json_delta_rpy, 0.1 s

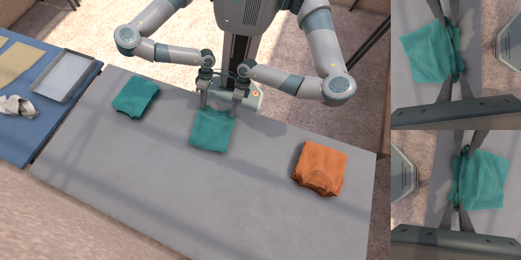R 479 -82 37, 38 4 -93, 93 -3 38, 17. L 484 78 37, 37 -6 -93, -93 1 -37, 20. Base. Camera 1010 111 979, -37 -18 -91, -32 95 -6

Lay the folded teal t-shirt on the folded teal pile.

{"right": {"position": {"x": -1.0, "y": -0.9, "z": 2.6}, "rotation": {"roll": 0.2, "pitch": 1.4, "yaw": 1.4}, "grip": 0.17}, "left": {"position": {"x": -0.6, "y": -0.3, "z": 3.3}, "rotation": {"roll": 0.5, "pitch": 1.3, "yaw": -1.1}}}
